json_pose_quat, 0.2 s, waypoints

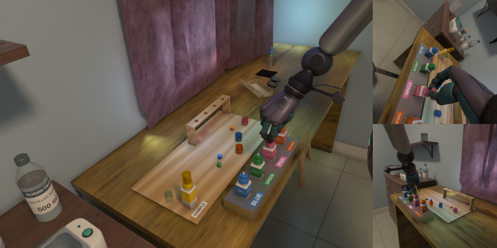R 394 -39 129, 24 -16 -96, 33 94 -7, 6, tips 15 37 125, 24 56 125, 6 60 126, -9 41 58, -21 40 52. Base. Camera 157 647 635, 54 -65 -54, -81 -59 -9
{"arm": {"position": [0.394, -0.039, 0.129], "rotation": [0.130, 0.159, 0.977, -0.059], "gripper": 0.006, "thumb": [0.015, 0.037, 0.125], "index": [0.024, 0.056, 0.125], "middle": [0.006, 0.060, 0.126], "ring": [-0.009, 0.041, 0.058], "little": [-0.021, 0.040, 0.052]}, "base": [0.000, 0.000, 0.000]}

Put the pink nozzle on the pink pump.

{"arm": {"position": [0.398, -0.044, 0.136], "rotation": [0.013, 0.108, 0.994, -0.011], "gripper": 0.000, "thumb": [0.015, 0.048, 0.121], "index": [0.023, 0.054, 0.124], "middle": [0.006, 0.054, 0.123], "ring": [-0.010, 0.042, 0.057]}}
